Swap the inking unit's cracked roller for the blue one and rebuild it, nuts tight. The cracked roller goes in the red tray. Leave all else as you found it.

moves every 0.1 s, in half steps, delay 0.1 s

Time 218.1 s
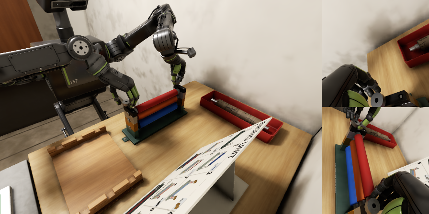C537 R470586368500600500600500510029t515526624i521572625m504567626r487568621l473569609e381546325 L521584412500600500447500415027t515474624i521432626m504431625r488433622l473430609e504527465

R496500502500536500500t501518495i500488498m501495498r500496500l500497500 L495498503498536501500t502483495i499512497m500504499r500504500
R496500502500568500500t504537484i499478494m501489496 L495498503498570501500t504463484i499523493m500510497e504502548
R498498501500594500500t508549469i499470488m501483493 L496498502498594501500t507450468i498533485m501515493
R499498503500606500500t507543473i499472489m500485493 L496496502500606500500t506453470m501514494
R501500502500612500500t506539478i497473490m500485494r500498500l500498500 L497496504500612500500t505457475i497531487m501515494r500503500l500503500e510538600
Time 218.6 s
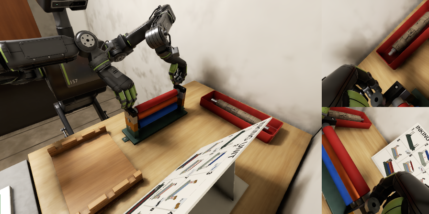C537 R469586368500600500585500448018t514534622i526568625m504565625r487563621l473565609e387536333 L520584412499600500406499465018t516467623i524435625m503433625r488437622l473435610e506530478

R503500501500614500500t507536480i494475491 L500496504498614501500t504464481i496526490m501513496
R504500500501616502500t510530485i494478492m502491497e580466579 L500496504498614501500t503471486i496522492m501511496
R504500498501614502500t509524490i497482495m502495499e575474582 L500496504498612501500t502477491i496518494m502509497
R504500495498610501500t508517494i497486496m502497499 L501496502500608500500t501485495i494513496m501506498
R503502494500604500500t507509498i497490498m501499500 L499496503501604502500t499493498i497510497m502504499
